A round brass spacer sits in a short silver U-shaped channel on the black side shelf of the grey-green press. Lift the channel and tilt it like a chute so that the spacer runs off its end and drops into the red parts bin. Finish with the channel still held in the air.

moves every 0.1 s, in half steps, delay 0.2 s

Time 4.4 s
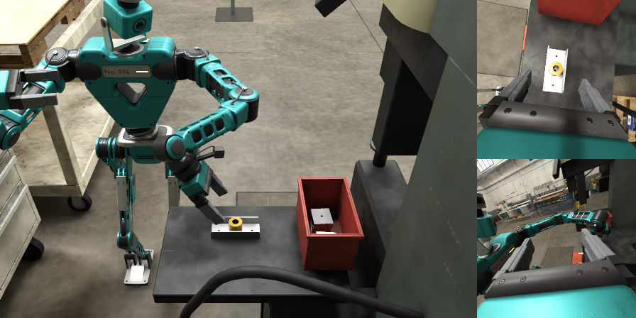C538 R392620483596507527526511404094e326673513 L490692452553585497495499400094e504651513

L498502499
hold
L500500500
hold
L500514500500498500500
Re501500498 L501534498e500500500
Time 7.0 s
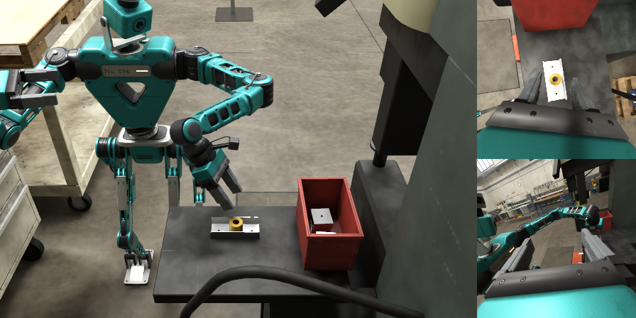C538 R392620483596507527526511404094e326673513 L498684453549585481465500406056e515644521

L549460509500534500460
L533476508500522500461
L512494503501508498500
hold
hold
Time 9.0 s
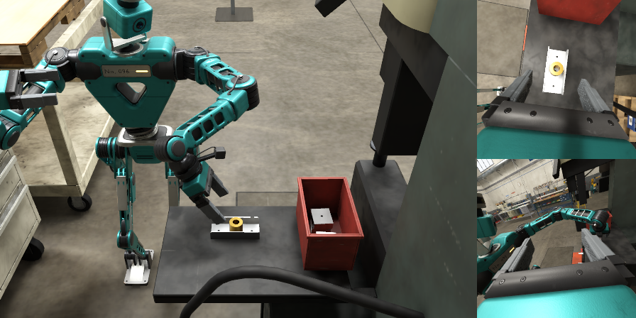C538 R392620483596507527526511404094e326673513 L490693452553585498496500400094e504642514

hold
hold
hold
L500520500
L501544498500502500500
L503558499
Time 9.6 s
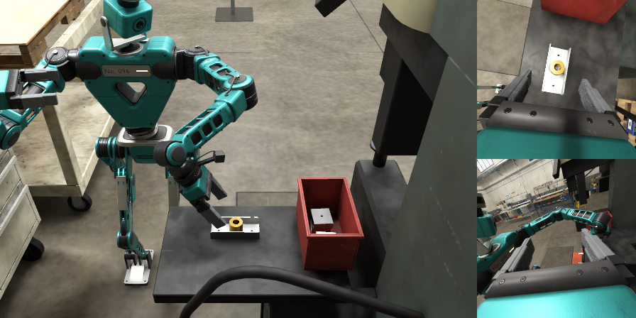C538 R392620483596507527526511404094e326673513 L490695452553585500499500400094e502642513

L504558501500502500460
L503546499499500502460
L503530499499500502460
L502512501500500500460
L500502500500500500460
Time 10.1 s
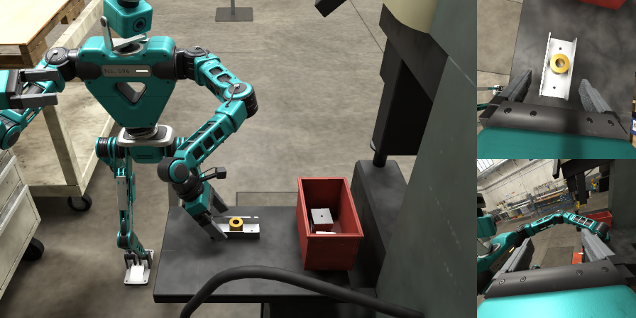C538 R392620483596507527526511404094e326673513 L490708452553585499498500400090e503648512

L498500499500500500460
L500500500500500500460
L500500500500500500460
L500500500500500500490
L500500500500500500490
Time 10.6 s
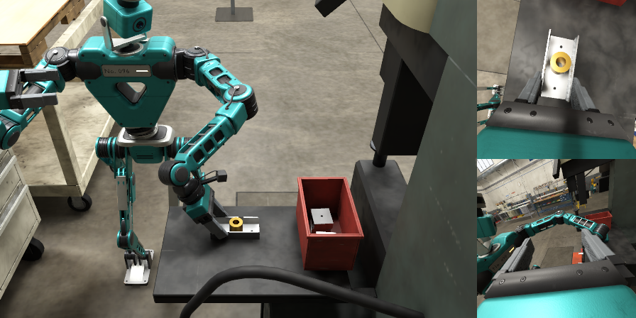C538 R392620483596507527526511404094e326673513 L491710452553585499498500400056e503649512

L500500500500500500490
hold
L500496500
L500480500
L503458499500502500500
L506440502500512500500
L511432502499522497500
L518430502499530497500
L525430503501534498500
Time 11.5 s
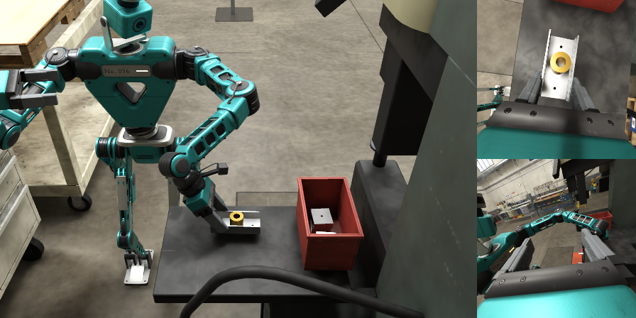C538 R392620483596507527526511404094e326673513 L491702452552585497494500400055e505645514

L533432505500536500500
L536438508500536500500
L542444509500536500500
L548448511501538498500
L553456514499536497500
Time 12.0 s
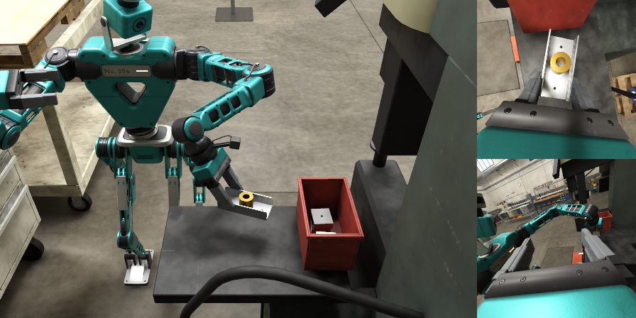C538 R392620483596507527526511404094e326673513 L499684453548585480462500407055e516637523

L558462515498536499500
L560468515500536500500
L564474517501536498500
L562480518498536499500
L564484520498538499500
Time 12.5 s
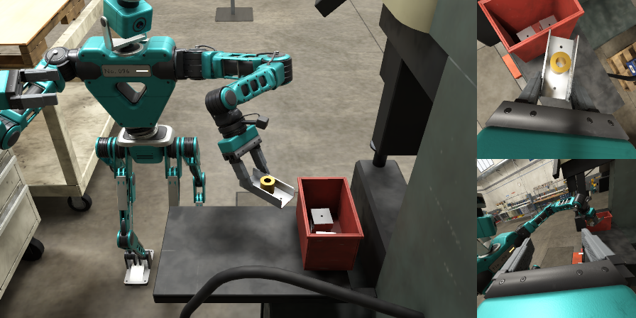C538 R392620483596507527526511404094e326673513 L514673457538585464432500427055e530637540

L566490521500538500500
L565494518500536500500
L565500518499536497500
L564504520499536497500
L559506521498534499500
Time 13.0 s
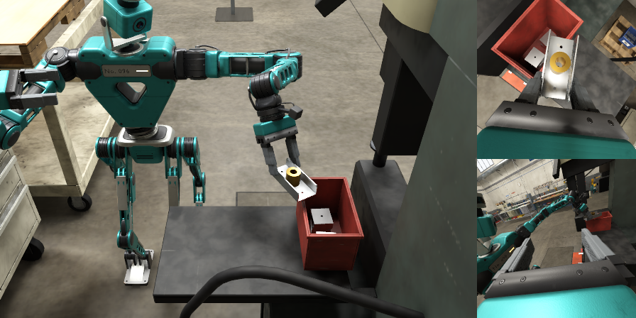C538 R392620483596507527526511404094e326673513 L532669462523585453411499455055e539642557

L551508518498530499500
L543508515498520499500
L534506511500510500500
L518502505
hold
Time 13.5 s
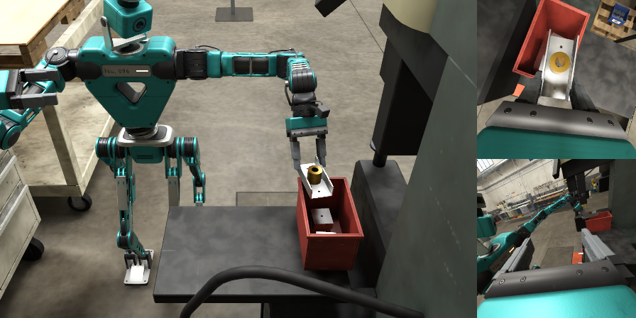C538 R393620483596507527526511404094e326673513 L548672467509585448401500483055e542647567

L500496500498500499500
hold
L500498500500500500500
L498500499511500502500
L501500496524500504500
L501502491531500504500e481466436
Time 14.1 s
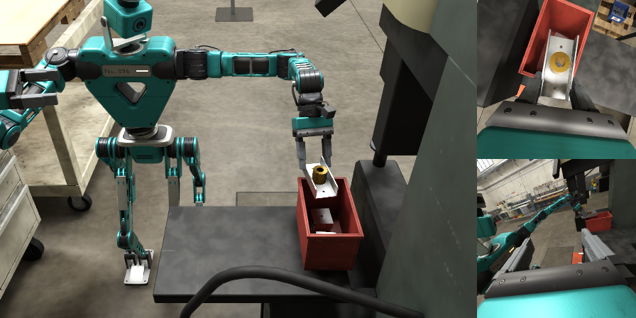C538 R393620483596507527526511404094e326673513 L550672468508586449401500484055e542647567

L500504490533500505500e475464434
L500502490528500505500
L501506491525500503500
L503504492519500501500
L500502493516500501500
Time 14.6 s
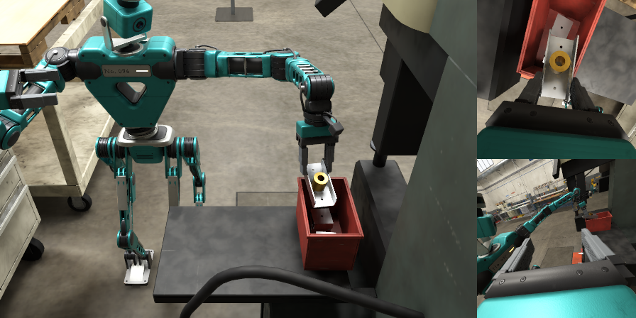C538 R393620483596507527526511404094e326673513 L550673466503596474401499485055e537639551

L500500493513500502500
L502502494512500501500
L501504496512500501500
L501504496511500502500
L499502497
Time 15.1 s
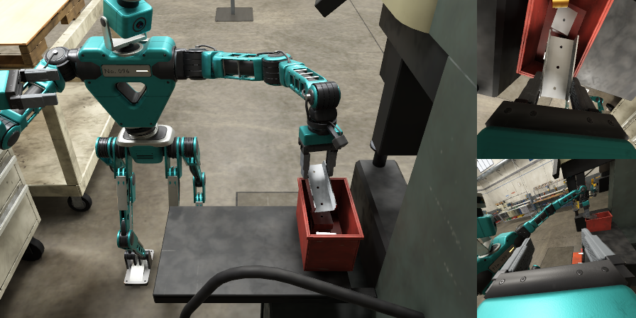C538 R392620483596507527526511404094e326673513 L551675464501600490401500485055e530636539

L498502499503500499500
L502500501
hold
hold
L499488509485500497500
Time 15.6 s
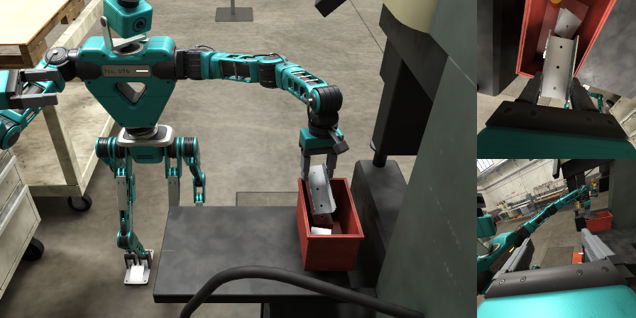C538 R392620483596507527526511404094e326673513 L551675463501600495401500485055e526636534

L496478519472500495500
L497472529466500496500
L495474525469500496500
L495476521469500496500
L496476519468500497500
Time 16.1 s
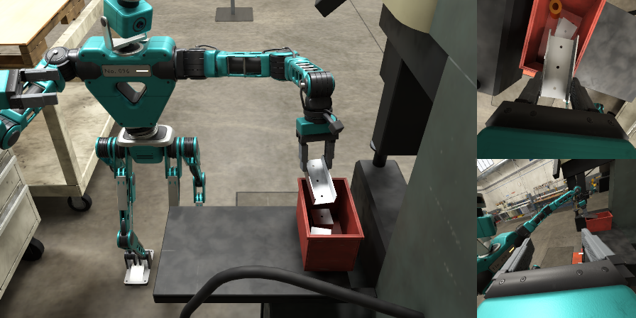C538 R392620483596507527526511404094e326673513 L550671468504597475401500485055e536638549

L498476521466500496500
L498478518470500494500
L498486511482500498500
hold
hold
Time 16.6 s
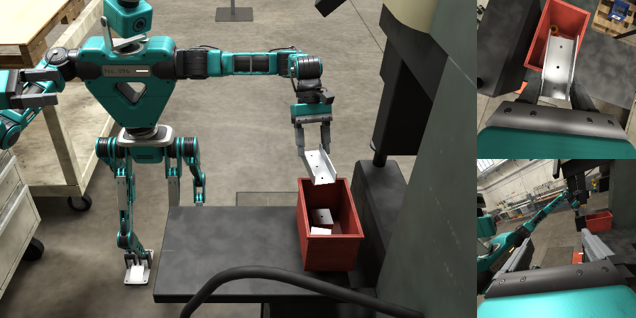C538 R392620483596507527526511404094e326673513 L549664473509585448401501484055e542646568

hold
hold
hold
hold
hold
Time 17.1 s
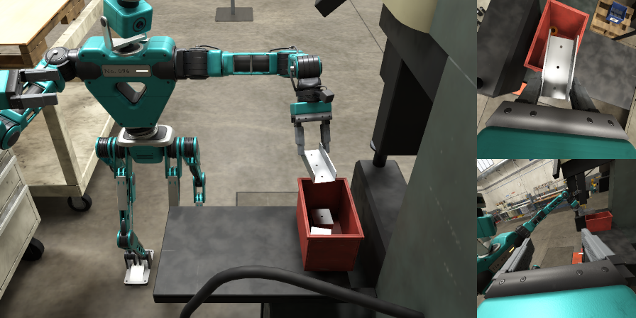C538 R392620483596507527526511404094e326673513 L549664473508585448401500484055e543647570

hold
hold
hold
hold
hold
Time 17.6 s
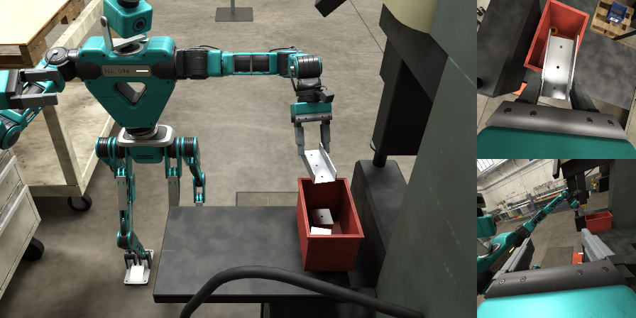C538 R392620483596507527526511404094e326673513 L549664473508585448401500484055e543647570

done
